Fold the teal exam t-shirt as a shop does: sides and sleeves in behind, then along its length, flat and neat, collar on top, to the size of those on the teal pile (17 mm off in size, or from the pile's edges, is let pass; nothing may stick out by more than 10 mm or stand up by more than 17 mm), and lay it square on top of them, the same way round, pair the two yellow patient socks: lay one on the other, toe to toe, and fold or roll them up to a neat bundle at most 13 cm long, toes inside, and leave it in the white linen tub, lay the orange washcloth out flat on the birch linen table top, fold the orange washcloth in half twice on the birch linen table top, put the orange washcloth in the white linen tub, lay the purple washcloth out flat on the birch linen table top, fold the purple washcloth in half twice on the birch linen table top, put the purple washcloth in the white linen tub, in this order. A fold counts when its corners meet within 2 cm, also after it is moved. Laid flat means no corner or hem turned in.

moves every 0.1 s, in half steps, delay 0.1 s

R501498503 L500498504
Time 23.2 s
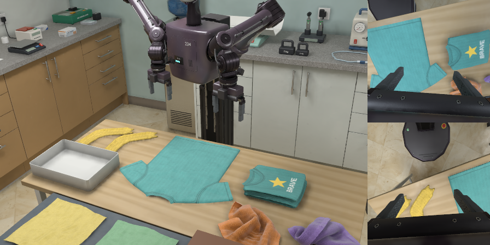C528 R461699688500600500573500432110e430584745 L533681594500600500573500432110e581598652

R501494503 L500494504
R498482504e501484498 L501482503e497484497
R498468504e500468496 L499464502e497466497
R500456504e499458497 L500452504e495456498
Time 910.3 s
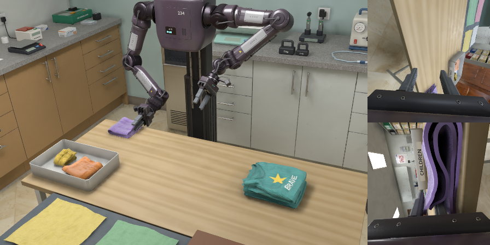C528 R424738685455516412507599514019e415691796 L505708677449567446454426451050e604619704

R508498497
R511498496
R511498494
R513498495
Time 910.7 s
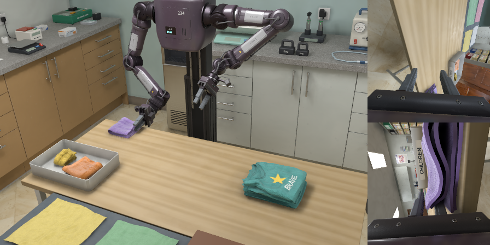C528 R426738684455516412507599514019e416691795 L505708677449567446454426451050e604619704

R515498496
R518500495501500498500
R520500494
R522496494501500498500
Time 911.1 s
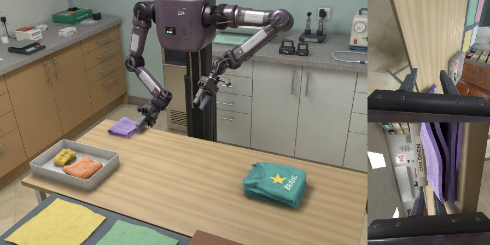C528 R430738682455516412507599514019e419692793 L505708677449567446454426451050e604619704

R522494494503500499500
R519494497503500497500
R514494504503500497500
R510492507505500498500
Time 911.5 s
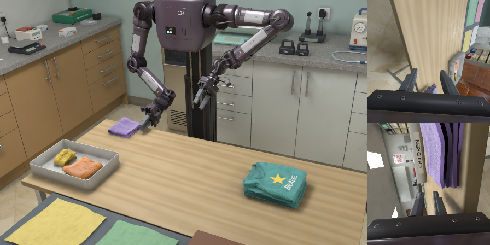C528 R434737681455519412509598516019e421693792 L505708677449567446454426451050e604619704

R509490510505500498500
R506488511505500498500
R507484509506500496500
R508484508
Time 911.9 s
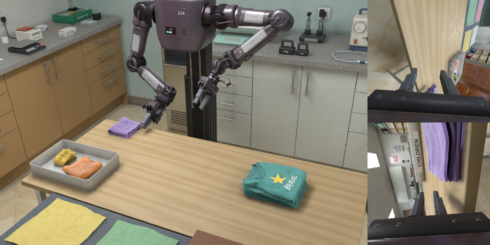C528 R436735683456523413510597521019e421693793 L505708677449567446454426451050e604619704

R505484509503500497500
R505486509
R503486508503502499500
hold
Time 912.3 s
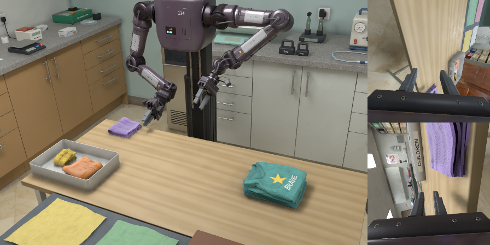C528 R438732684456526414512596523019e420693795 L505708677449567446454426451050e604619704

hold
hold
R489494504501500498500
R480490506
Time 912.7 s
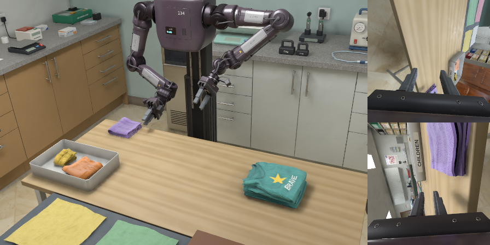C528 R438731684456527415513596524019e420693795 L505708677449567446454426451050e604619704

R473488508503498499500
R470488509e466488507
R467490512503500499500e466488507
R462492512503500499500
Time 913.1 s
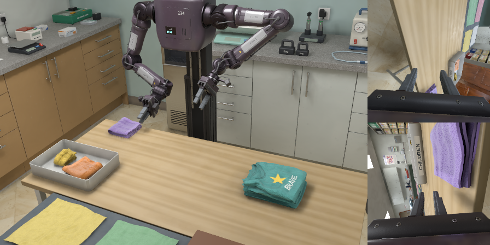C528 R432729686457529415514596526019e414691797 L505708677449567446454426451050e604619704

R460494511503500499500
R459496513505500498500
R454498515
R450502515
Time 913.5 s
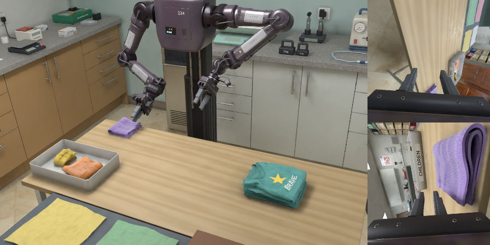C528 R423728688457533416515594529019e407688801 L505708677449567446454426451050e604619704

R452508516501500498500
R456512516
R468514512503500499500
R482516507
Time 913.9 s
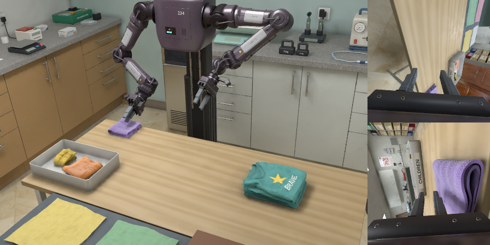C528 R413730691457534416516594530019e400683805 L505708677449567446454426451050e604619704

R491522505
R497528503
R499528502
R499526502
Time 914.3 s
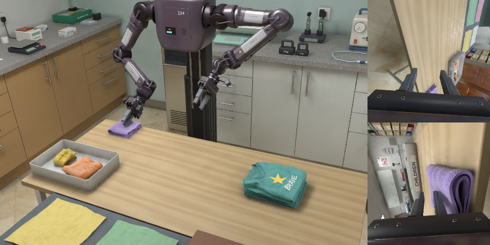C528 R411735691457535417516594531019e400683806 L505708677449567446454426451050e604619704

R501516503
hold
hold
hold
R501502507
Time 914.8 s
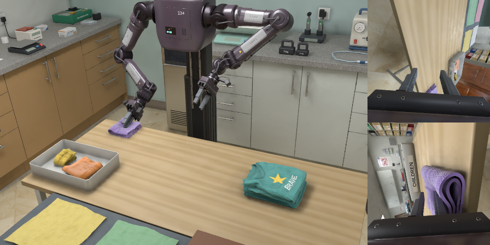C528 R411738691457534416516594530019e401684805 L505708677449567446454426451050e604619704

R506502511
R508502517
R509502519
R510502522e498498504
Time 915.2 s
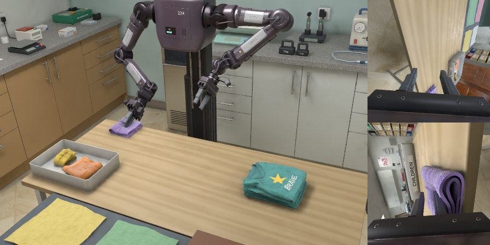C528 R412738693457534416516594530019e402684806 L505708677449567446454426451050e604619704

R510502522
R508502521
R510504522
R509502519
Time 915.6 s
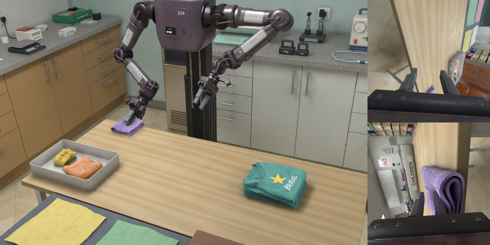C528 R414738697457534416516594530019e401684807 L505708677449567446454426451050e604619704

R507502514
R504504511
hold
hold
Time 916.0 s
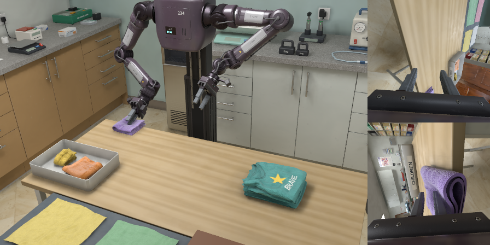C528 R415738699457534416515594530018e402684808 L505708677449567446454426451050e604619704

hold
R502488505
R503476508501502498500
R503470508
R501470507
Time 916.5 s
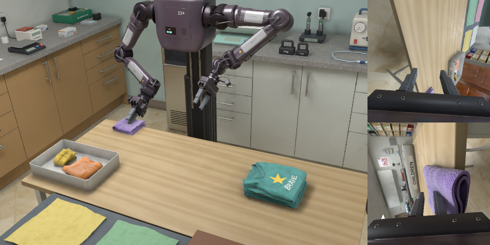C528 R416736699457534417516594530019e401683809 L505708677449567446454426451050e604619704

R500480504
hold
hold
hold
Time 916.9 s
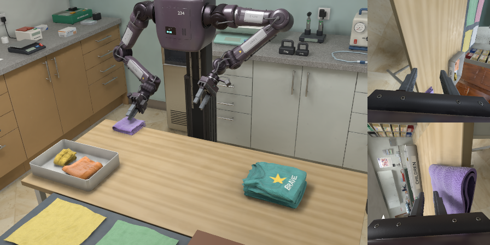C528 R416732700457535417516594531019e400682810 L505708677449567446454426451050e604619704

R508492517497500501500
R516488533496502505500
R522490545493502506500
R527492549491502505500e529508534
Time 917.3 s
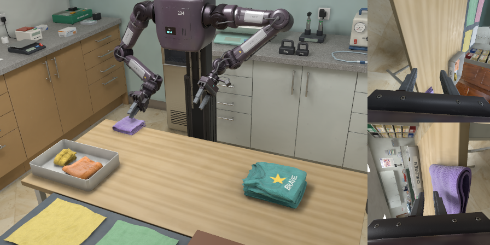C528 R418730704455532417515595528019e401683812 L505708677449567446454426451050e604619704

R528498551491502505500e545510548
R527502549491504505500e550508550
R524506545492504503500e547506542
R519508537492502503500e538504534
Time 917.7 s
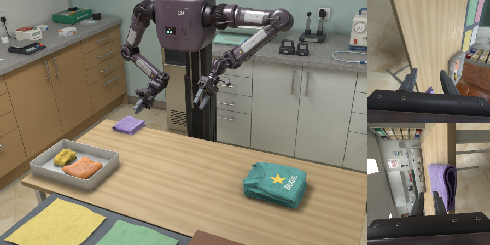C528 R425730715453525416512597522019e410684821 L505708677449567446454426451050e604619704

R511506520e522502519
hold
hold
hold
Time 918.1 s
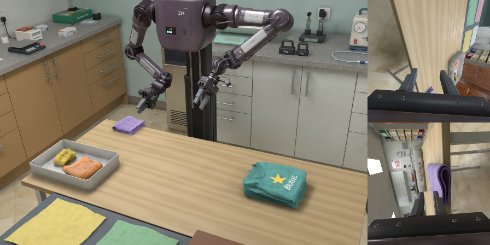C528 R427731718452522415511597520019e415685826 L505708677449567446454426451050e604619704

R500506504500500500540
R502512510497500501540e516502507
R502514510497502501540e524504510
R501518507497502501540e523504508
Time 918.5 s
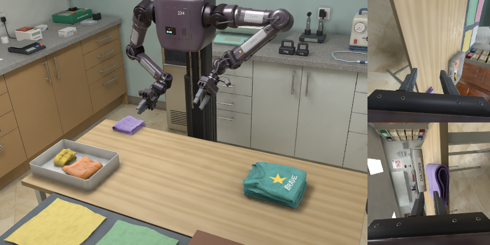C528 R427733719452521415510598519019e416685826 L505708677449567446454426451050e604619704

R502520505497500501540e522506505
R500520504497500501538e523506503
R497520501497502501500e522506499
R498522499e523506497
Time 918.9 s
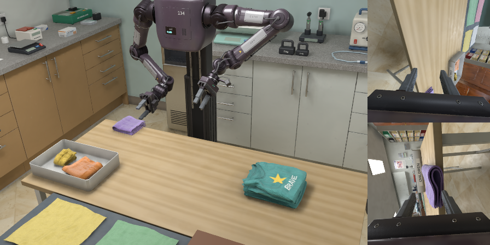C528 R427738719451519415510598517059e421686828 L505708677449567446454426451050e604619704

R494522493497500501500
R490520487
R488512484
R489504484
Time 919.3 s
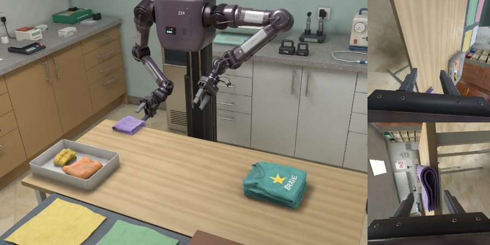C528 R426742717450518415509598515065e425688826 L505708677449567446454426451050e604619704

R489500484
R488500482503500499500
R488500482
R488498482
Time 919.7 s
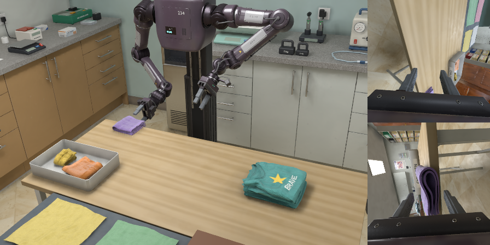C528 R423743713450519415510598516065e424689823 L505708677449567446454426451050e604619704

R488498482503500499500
R488498482
R489498484
R492500488
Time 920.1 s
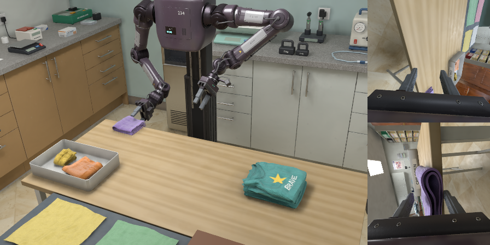C528 R421742708450520416510598518065e423689821 L505708677449567446454426451050e604619704

R496500494
R498498499
hold
hold
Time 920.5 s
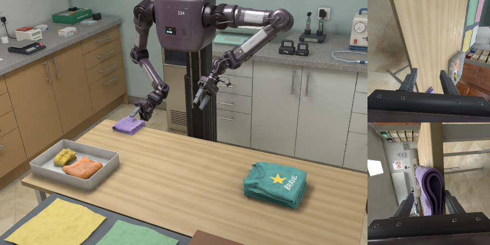C528 R420742707450520416510598518065e423690820 L505708677449567446454426451050e604619704

R498500504503500497495
R500500504506500496500
R500500504506500496500
R500500504507500494500
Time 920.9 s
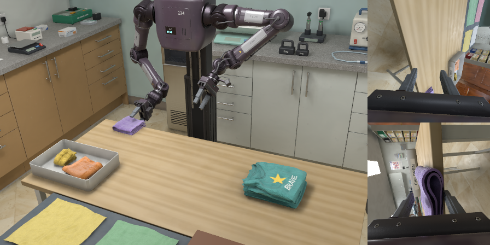C528 R420743707451524416512597521061e422689821 L505708677449567446454426451050e604619704

R500500504509500495495
R501498503509500495500
R501498503509500493495
R500500504509500493500
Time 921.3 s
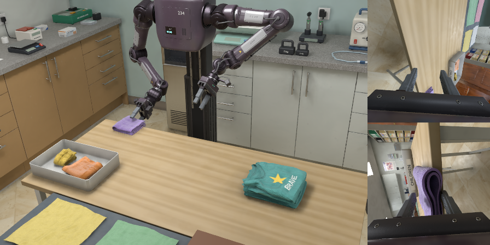C528 R420743707452531418516595527051e421688822 L505708677449567446454426451050e604619704

R500500504509500495495
R498500504506500496500
R499500502503500499495
R499500502500500500500
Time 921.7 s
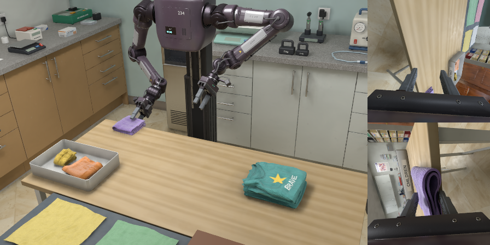C528 R420743708453538420519593533041e420688823 L505708677449567446454426451050e604619704

R501498503500500500495
hold
R499500502498500499495
hold
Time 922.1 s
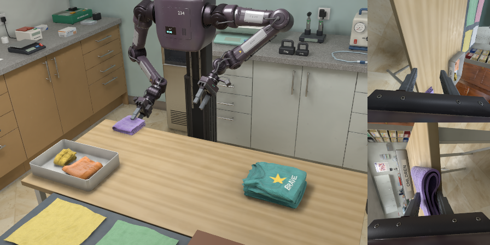C528 R421743708453538420519593533031e420688823 L505708677449567446454426451050e604619704

R499498502500500500495
hold
R499500502500500500495
hold
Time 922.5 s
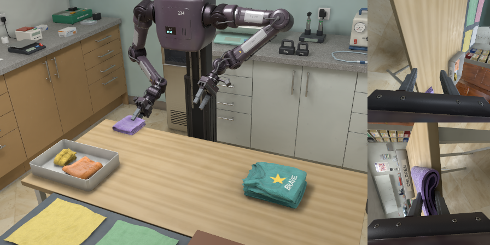C528 R421743708453538420519593533021e420688823 L505708677449567446454426451050e604619704

R499498502500500500495
hold
R498500504500500500495
hold
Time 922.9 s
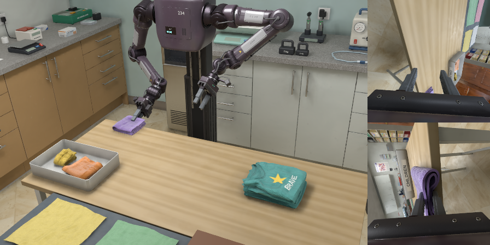C528 R420743707453538420519593533012e420688823 L505708677449567446454426451050e604619704

R501500503500500500496
hold
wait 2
R499498502498500499497
hold
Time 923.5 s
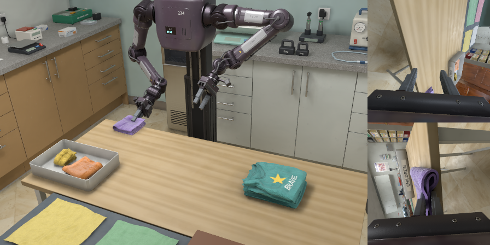C528 R421743708453538420519592533010e420688823 L505708677449567446454426451050e604619704

hold
hold
R497490501503500499500
R496478498505500498500
R496468494506500496500
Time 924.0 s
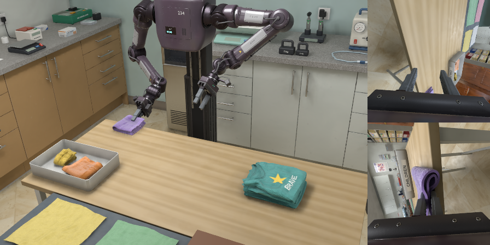C528 R420741707453540421520592534009e419687823 L505708677449567446454426451050e604619704

R494464493508500497500
R493462491508500497500
R494460489506500496500
R495456487506502496500
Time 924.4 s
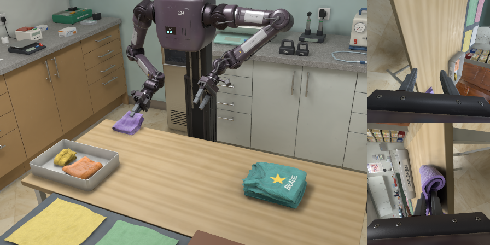C528 R419734705455546423523589539009e417686823 L505708677449567446454426451050e604619704

R493452486506502496500
R495452482506502496500
R494454480506502496500e500510474
R494454478506504496500e503512469
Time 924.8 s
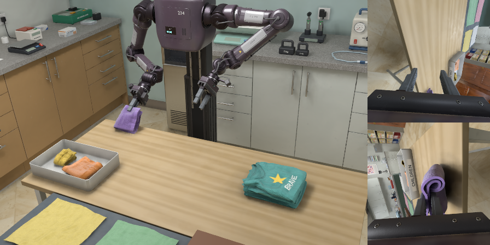C528 R418724701455551426526586543009e417687821 L505708677449567446454426451050e604619704

R493454477506504496500e508514466
R492458474
R492462473503502499500
R492464473503504499500
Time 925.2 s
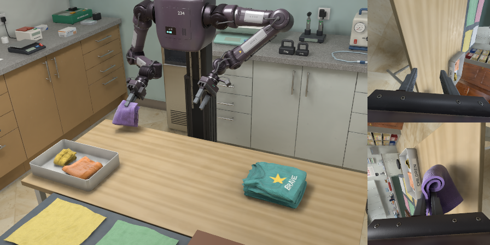C528 R417714695455554429529584546009e418690814 L505708677449567446454426451050e604619704

R490468472
R491472470501502498500
R492474473501502498500
R493478475500502500500
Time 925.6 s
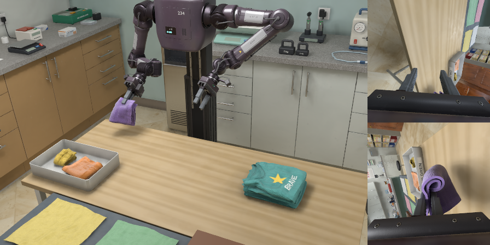C528 R415707688454555431531583546009e421692805 L505708677449567446454426451050e604619704

R494484480500502500500
R498490490
hold
hold
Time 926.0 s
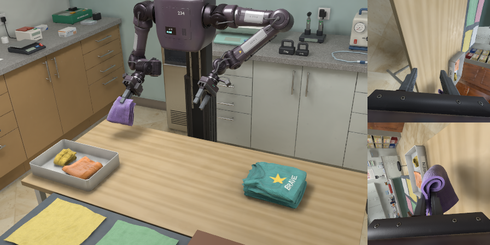C528 R414705684453556431531583546009e422693799 L505708677449567446454426451050e604619704

R498500504
hold
hold
hold
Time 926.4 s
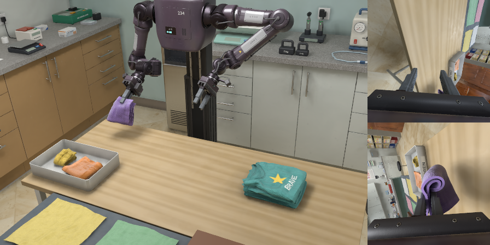C528 R414705684453555431531583546009e422693799 L505708677449567446454426451050e604619704

hold
hold
hold
hold
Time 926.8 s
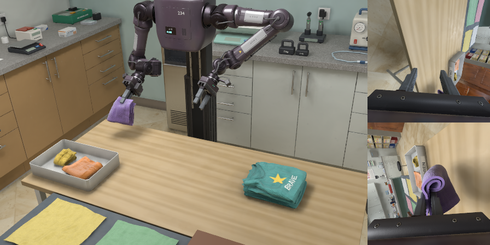C528 R414705684453555431531583546009e422693799 L505708677449567446454426451050e604619704

B503500500
B510500500
B520500500
B531501500
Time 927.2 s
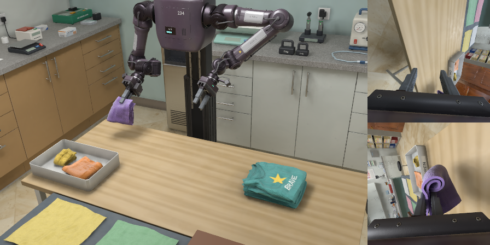C528 R413704683453555431531583546009e421693798 L504708676449567446454425452050e603619703

B540501500
B546501499
B549501499
B550501499
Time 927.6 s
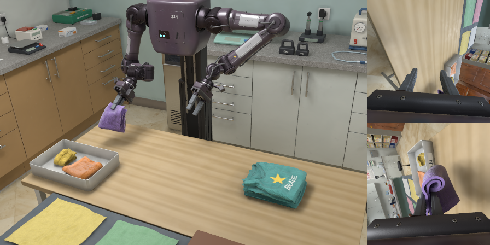C528 R404705665453556431531583546009e414693783 L496709658449567446454426451050e596619688

B549501500
B546501500
B540501500
B533500499
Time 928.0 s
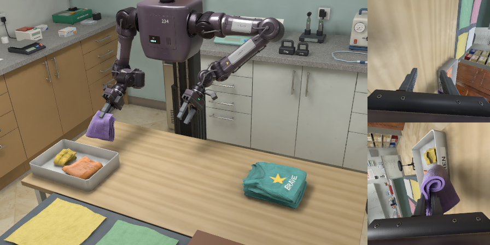C528 R394705646453556432531583546009e404693764 L486709639449567446454426451050e586619668

B523500499
B513500500
hold
hold
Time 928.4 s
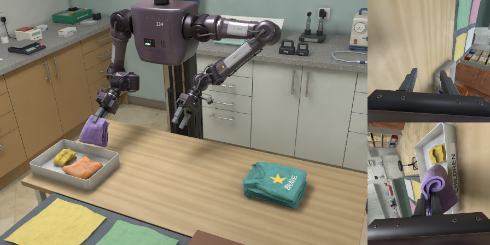C528 R390705639453556432531583546009e399693754 L481709631449567446454426451050e580618658

hold
hold
hold
hold
